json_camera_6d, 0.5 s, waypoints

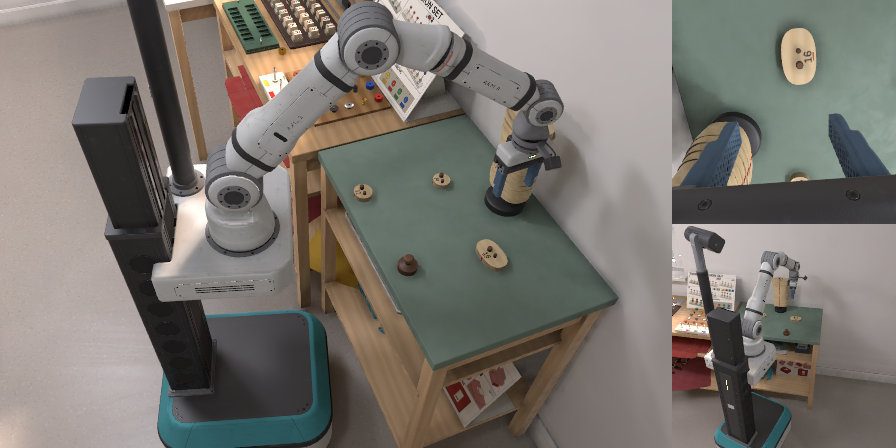R 388 -84 1332, -1 65 76, -92 29 -27, 71. Base. Camera 1156, 1 -65 -76
{"arm": {"position": [0.388, -0.084, 1.332], "rotation": [0.396, 0.697, -0.597, -0.918, 0.293, -0.267], "gripper": 0.071}, "base": [0.000, 0.000, 0.000]}

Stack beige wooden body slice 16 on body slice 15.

{"arm": {"position": [0.373, 0.046, 1.428], "rotation": [0.422, 0.688, -0.590, -0.907, 0.314, -0.283], "gripper": 0.071}, "base": [0.000, 0.000, 0.000]}
